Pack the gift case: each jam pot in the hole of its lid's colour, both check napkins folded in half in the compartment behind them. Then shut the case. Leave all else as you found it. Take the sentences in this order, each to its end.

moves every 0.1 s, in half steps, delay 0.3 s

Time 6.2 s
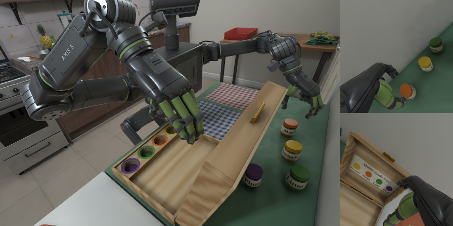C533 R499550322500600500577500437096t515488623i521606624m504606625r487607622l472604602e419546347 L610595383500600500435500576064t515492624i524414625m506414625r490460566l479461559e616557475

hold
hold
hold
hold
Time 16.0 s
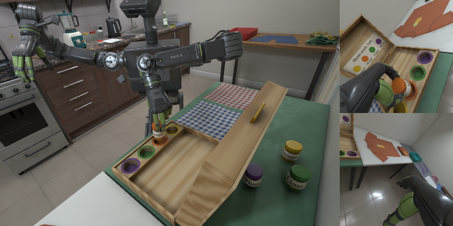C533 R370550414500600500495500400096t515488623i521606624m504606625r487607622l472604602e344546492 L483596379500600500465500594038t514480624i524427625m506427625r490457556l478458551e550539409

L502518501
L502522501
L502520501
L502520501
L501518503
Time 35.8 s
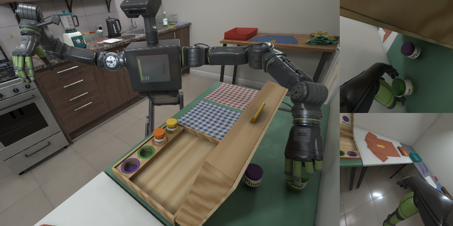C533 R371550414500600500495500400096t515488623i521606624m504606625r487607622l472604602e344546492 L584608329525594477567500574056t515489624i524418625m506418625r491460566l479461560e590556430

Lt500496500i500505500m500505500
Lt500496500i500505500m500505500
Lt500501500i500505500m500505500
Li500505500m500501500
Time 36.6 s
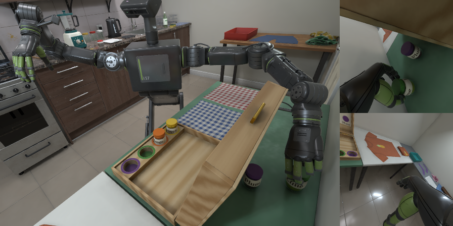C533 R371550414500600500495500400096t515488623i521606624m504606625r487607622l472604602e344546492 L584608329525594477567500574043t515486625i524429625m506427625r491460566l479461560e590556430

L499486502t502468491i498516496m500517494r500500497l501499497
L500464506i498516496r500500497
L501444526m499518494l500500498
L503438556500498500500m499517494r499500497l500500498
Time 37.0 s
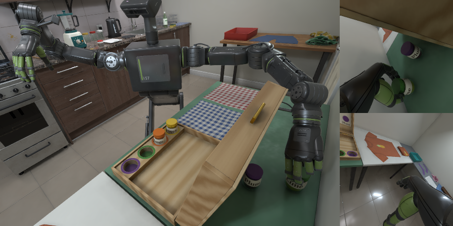C533 R371550414500600500495500400096t515488623i521606624m504606625r487607622l472604602e344546492 L584608329525594478567500574038t516481624i524429625m506427625r491460563l479460556e590556430

L507450583500496500500
L507472600r500499497l500499498e554500598
L504488610499496502500e552518599
L501490611e545532601
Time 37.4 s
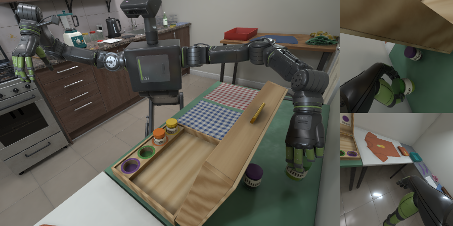C533 R371550414500600500495500400096t515488623i521606624m504606625r487607622l472604602e344546492 L585598337526594478566500575038t516482625i524429625m506428625r490460560l479460554e596552441

L490480607502498501500r500499499l500499499
L470464596502498501500
L448450579
L429444562502498501500r499499499l500500499
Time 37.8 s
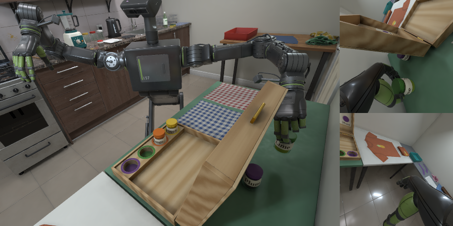C533 R371550414500600500495500400096t515488623i521606624m504606625r487607622l472604602e343546492 L586595360526594477564501576038t516482625i524430625m506428625r491459558l479459552e606558462

L411450541502494501500
L400464520502490501500
L390482504502488501500e484448454
L389496490502486501500e475436440
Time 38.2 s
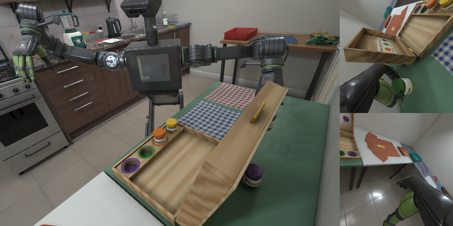C533 R371550414500600500495500400096t515488623i521606624m504606625r487607622l472604602e343546492 L574585376526594478563501578038t516482625i524430625m506428625r490458557l478458551e608560468

L389502484500484500500e464432428
L389506484500484500500e453432422
L389506484499484502500e440434417
L389506484501484503500e430438416
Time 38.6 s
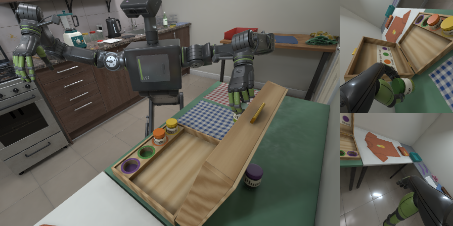C533 R371550414500600500495500400096t515488623i521606624m504606625r487607622l472604602e344546492 L551582376529594481555500584038t516482625i524430625m506428625r490458556l478458551e602548455

L389504484499484502500e418442416
L390504482499484502500e407448420
L392504483499484502500e399456426
L391504485500484500500e391464431
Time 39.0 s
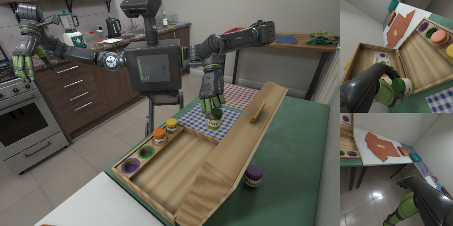C533 R371550414500600500495500400096t515488623i521606624m504606625r487607622l472604602e343546492 L527584373531594485545499590038t516482625i524430625m506428625r490458556l478458551e587534437

L393504485500482500500e386472438
L393506485499482502500e383480446
L393504485499484502500e382488456
L393504485499484502500e379498463
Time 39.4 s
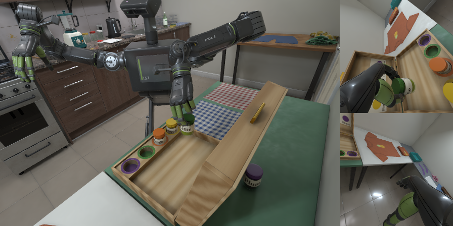C533 R370550414500600500495500400096t515488623i521606624m504606625r487607622l472604602e344546492 L503585369533594489533499594038t516482625i524430625m506428625r490458556l478458551e564526422

L403514487500486500500e390508469
L423532490500490500500e409518476
L451540493497492501500
L480538497
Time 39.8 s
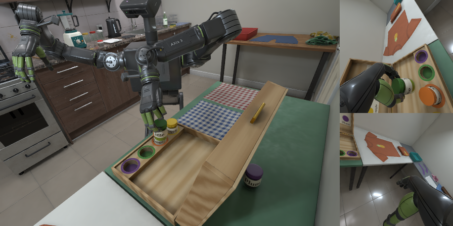C533 R370550414500600500495500400096t515488623i521606624m504606625r487607622l472604602e344546492 L480587366533594493521500598038t516482625i524430625m506428625r490458556l478458551e539525414

L496524501
L502514501
L501504503
L501500503
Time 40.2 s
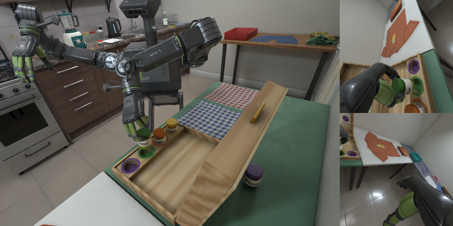C533 R370550414500600500495500400096t515488623i521606624m504606625r487607622l472604602e344546493 L471595364534594495516500599038t516482625i524430625m506428625r490458556l478458551e530529411

hold
hold
hold
hold
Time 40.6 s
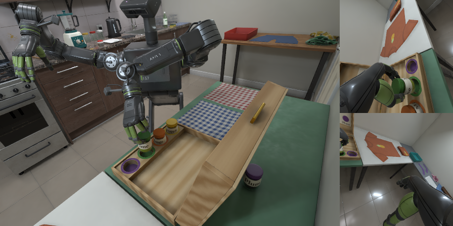C533 R370550414500600500495500400096t515488623i521606624m504606625r487607622l472604602e344546492 L471597364534594494516500599038t516482625i524430625m506428625r490458556l478458551e530530411

hold
L504496501
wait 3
L504508501
L504520501
L504524501
L502520501
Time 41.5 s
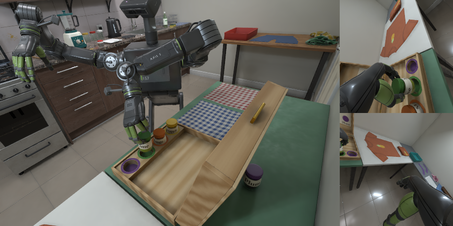C533 R370550414500600500495500400096t515488623i521606624m504606625r487607622l472604602e344546492 L471597364534594494516500599038t516482625i524430625m506428625r490458556l478458551e530530411

L502518501
L501518503
L501518503
L502516501
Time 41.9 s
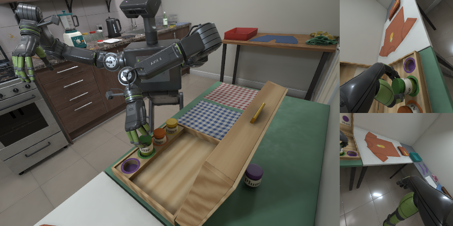C533 R370550414500600500495500400096t515488623i521606624m504606625r487607622l472604602e344546492 L471602364534594494516500599038t516482625i524430625m506428625r490458556l478458551e530533409

L502510501
Le493496502
hold
hold
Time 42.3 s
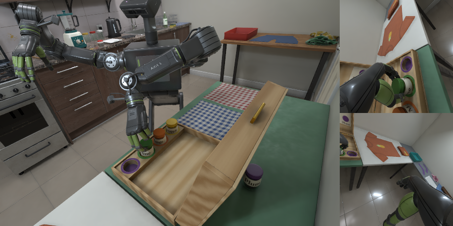C533 R370550414500600500495500400096t515488623i521606624m504606625r487607622l472604602e344546492 L471606364534594494516500599038t516482625i524430625m506428625r490458556l478458551e530535408

Lt501475494i498511498m500512497r500499500
Lt500491499i499504499m500504499
Lt500501500i500499500m500499500r500501500
Lt500503500i500497500m500497500r500501500
Lt500505500i500495500m500495500
Lt500512500i500485500m500486500r500500503l500502504
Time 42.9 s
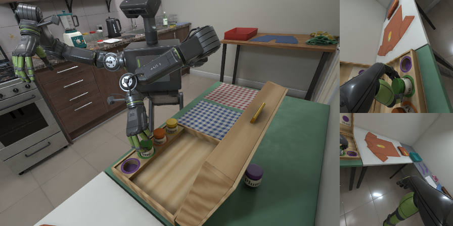C533 R370550414500600500495500400096t515488623i521606624m504606625r487607622l472604602e344546492 L471606364534594494516500599039t515483625i524429625m506428625r490457556l478458551e529534409

Lt500510500i500485500m500488500r500501504l500501503
Lt500505500i500490500m500493500r500501507l501502506
Li500498500l501500503
Lt500499500i500502500r500500504l500500503
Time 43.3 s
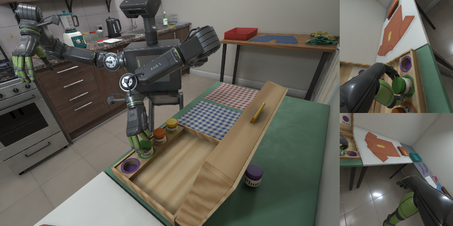C533 R370550414500600500495500400096t515488623i521606624m504606625r487607622l472604602e344546492 L471606364534594494516500599059t515491625i524418626m506417625r490458558l478459553e529534409

L501494503r500500502l500500502
L506474502r500500502
L514452503501500503500
L541442510502500507500l501500501
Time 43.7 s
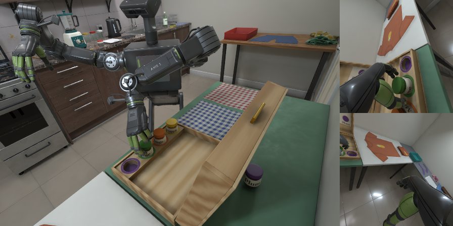C533 R370550414500600500495500400096t515488623i521606624m504606625r487607622l472604602e344546492 L471606364534594494516500599065t515493625i524413625m506414625r490459564l478460557e529534409

L570444518502500511500
L595462525503502516500e616480533
L609482528504502518500l500501501e629494542
L613494529504502518500
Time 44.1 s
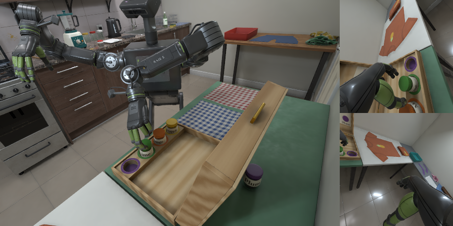C533 R370550414500600500495500400096t515488623i521606624m504606625r487607622l472604602e344546492 L477597366531595495516500599065t515493625i524414625m506414625r490459566l479460559e541529412

L613496529504500518500
L613496529504500518500
L615494530504502518500e622542586
L615496530504502518500e614550598
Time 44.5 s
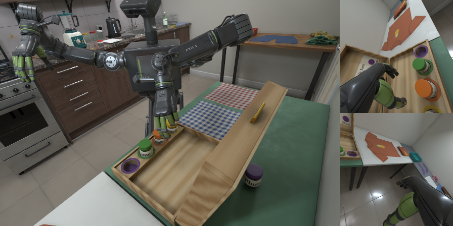C533 R371550414500600500495500400096t515488623i521606624m504606625r487607622l472604602e344546492 L499594372517598497518500598065t515493625i524414625m506414625r490459566l479461560e570531423

L615496528504500518500e601562604
L615496528504500518500
L615494528504500518500
L614496526504500518500
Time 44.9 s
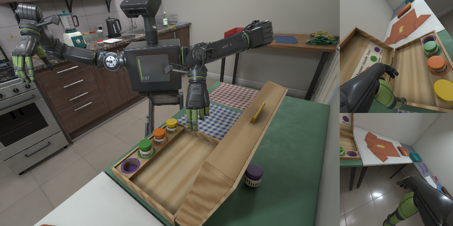C533 R370550414500600500495500400096t515488623i521606624m504606625r487607622l472604602e343547492 L522593378503600499519500598065t515493625i524414625m506414625r490459566l479461560e595542443

L614498519504498518500
L613500500503494516500
L610504477504490512500
L597508449504484514500
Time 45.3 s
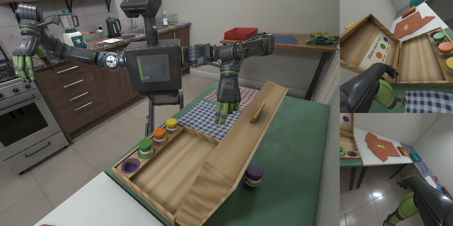C533 R371550414500600500495500400096t515488623i521606624m504606625r487607622l472604602e343547492 L546592384488599502519500598065t515493625i524414625m506414625r490459566l479461560e607559465

L580510431503482516500
L554512426502486524500
L532512429502490530500
L514512437501494534500e489480460
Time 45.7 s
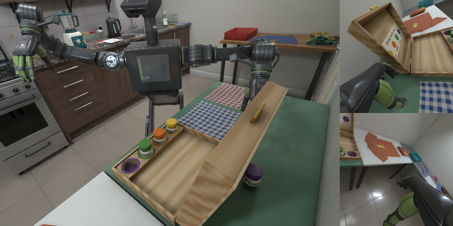C533 R371550414500600500495500400096t515488623i521606624m504606625r487607622l472604602e343546492 L567593377476597502510500599065t515493625i524414625m506414625r490459566l479461560e608562468

L503512444500496536500
L497510448500496536500
L495512449501498539500
L492512451499498538500
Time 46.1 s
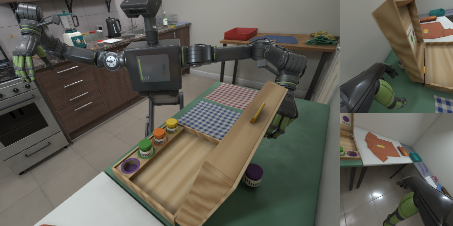C533 R371550414500600500495500400096t515488623i521606624m504606625r487607622l472604602e343546492 L573596363454589502504500600065t515493625i524414625m506414625r490459566l479461560e606559459

L490512450499498538500
L485512446502498537500
Re500500500 L478512441501498534500e467540433
Re500500500 L468512440501498528500e463546436
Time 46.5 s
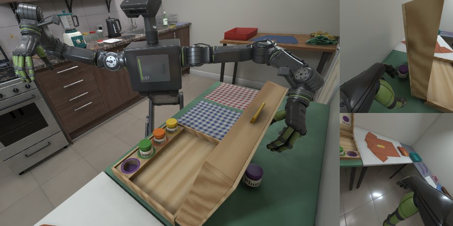C533 R371550414500600500495500400096t515488623i521606624m504606625r487607622l472604602e343546492 L571598352432573502503500600065t515493625i524414625m506414625r490459566l479461560e602560448

L464512445502498520500e462540440
L466506458500500511500e467530454
L474504472e477522470
L484500484e486512485
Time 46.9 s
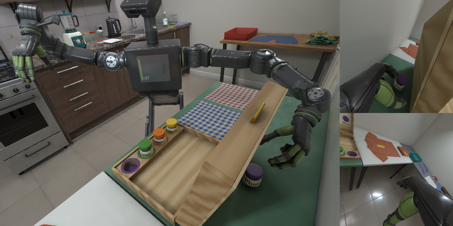C533 R371550414500600500495500400096t515488623i521606624m504606625r487607622l472604602e344546492 L565600339417555502502500600065t515493625i524414625m506414625r490459566l479461560e594569434

L492498493e494508494
hold
hold
hold
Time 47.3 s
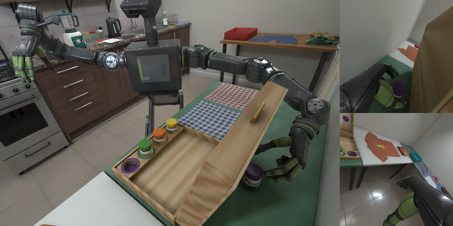C533 R371550414500600500495500400096t515488623i521606624m504606625r487607622l472604602e344546492 L560601333415553502503500600065t515493625i524414625m506414625r490459566l479461560e590572430

hold
hold
L497498501
hold
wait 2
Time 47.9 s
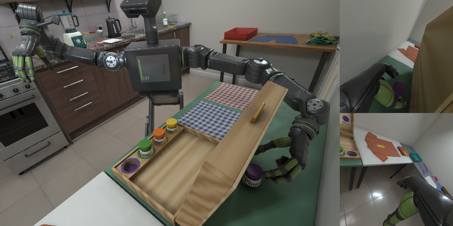C533 R371550414500600500495500400096t515488623i521606624m504606625r487607622l472604602e344546492 L560601333415553502502500600065t515493625i524414625m506414625r490459566l479461560e590572430

L492510497
L485520495
L480528495e493528495
L484528497e494532500
L489528500e496526501
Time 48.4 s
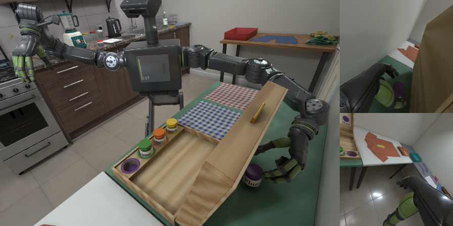C533 R371550414500600500495500400096t515488623i521606624m504606625r487607622l472604602e344546492 L558602333415553502502500600065t515493625i524414625m506414625r490459566l479461560e589573429

L493520502
L496512501
hold
hold
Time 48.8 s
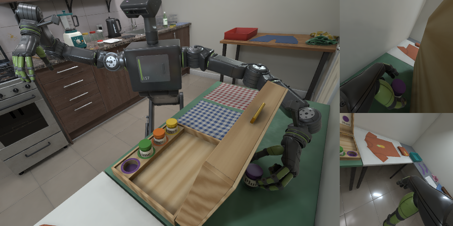C533 R371550414500600500495500400096t515488623i521606624m504606625r487607622l472604602e344546492 L556608332415553502502500600065t515493625i524414625m506414625r490459566l479461560e588579429

hold
Lt500496500i500505500m500505500
hold
Li500505500m500505500
Lt500496500i500505500m500505500
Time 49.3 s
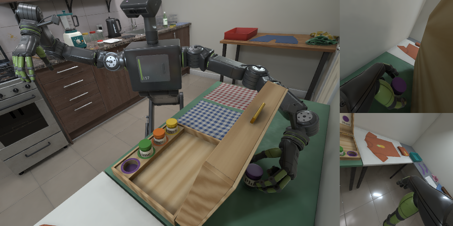C533 R371550414500600500495500400096t515488623i521606624m504606625r487607622l472604602e343546492 L555609332415553502502500600064t515493625i524414625m506414625r490459566l479461560e588579429

Li500505500m500505500
Lt500496500i500505500m500505500
Lt500496500i500505500m500505500
Lt500496500i500505500m500505500
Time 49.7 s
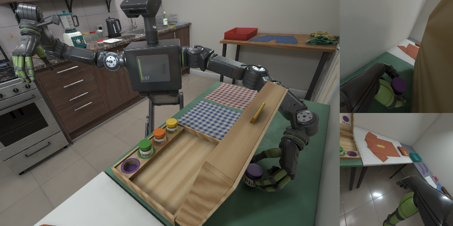C533 R371550414500600500495500400096t515488623i521606624m504606625r487607622l472604602e343546492 L555609332415553502502500600052t515488625i524421625m506421625r490459566l479461560e588579429

Lt500496500i500505500m500505500
Lt500495500i500501500m500505500
Lt500493499i499503499m500503499
Lt501481496i499509498m500508497r500500497l500499498
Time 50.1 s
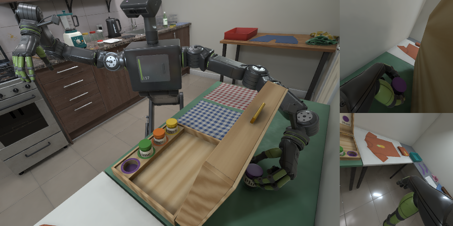C533 R371550414500600500495500400096t515488623i521606624m504606625r487607622l472604602e343546492 L555609332415553502502500600042t515484625i524427626m506427626r490459566l479461560e588579429

Lt502470492i498515497m500513495l501500497
Lt503469491i498516496m500514494r500500497l501499497
L506488506t502472493i498517496m500515495r500500497l501499497
L519474513t502479495i499514497m500512496r500500497e512498515
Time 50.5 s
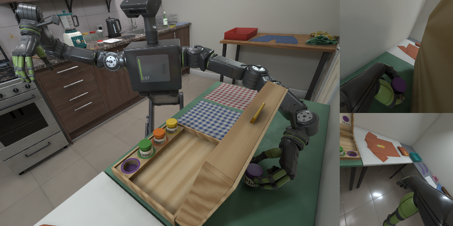C533 R371550414500600500495500400096t515488623i521606624m504606625r487607622l472604602e343546492 L555609332415553502502500600038t515481624i524428625m506428625r490459564l479461558e588579429

L535468532r500500497l500500498
L555478560r500500497l500500498
L562490582t502475494i498515497m499513496l500500498
L559496591t503472492i498516496m499515495r500499497l500499498
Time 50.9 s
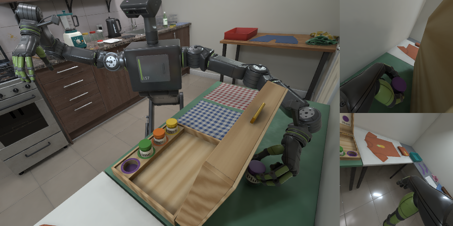C533 R371550414500600500495500400096t515488623i521606624m504606625r487607622l472604602e344546492 L559606335415553502502500600037t515481624i524428626m507429625r490459560l479460555e591578432

L548498593t503469491i498518495m499516494l500499498
L542498591
L531506573r500499499l500499499
L517516542
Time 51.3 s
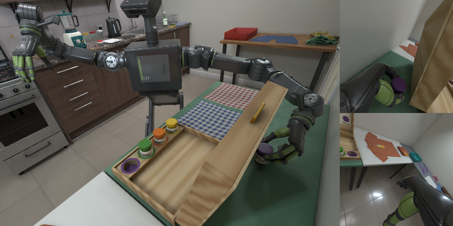C533 R371550414500600500495500400096t515488623i521606624m504606625r487607622l472604602e344546492 L571605353415553502502500600037t515481624i524428626m506429625r490459557l478459552e602576450

L507520517
L502514505
hold
L499500502
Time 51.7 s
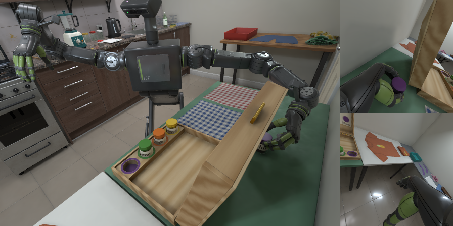C533 R371550414500600500495500400096t515488623i521606624m504606625r487607622l472604602e344546492 L576608364415553502502500600037t515481624i524429626m506429625r490458556l478458551e606574460

hold
hold
hold
hold
hold
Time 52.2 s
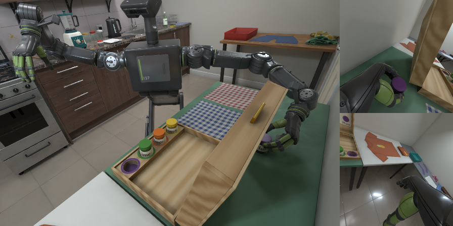C533 R371550414500600500495500400096t515488623i521606624m504606625r487607622l472604602e344546492 L576609364415553502502500600037t515481624i524429626m506429625r490458556l478458551e606575460

L499498497
hold
L498498499
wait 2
Lt503476494i498513496m500512496r500499499
Lt501492499i499505499m500504499r500499500
Lt500501500i500499500m500499500r500501500
Lt500503500i500497500m500497500r500501500
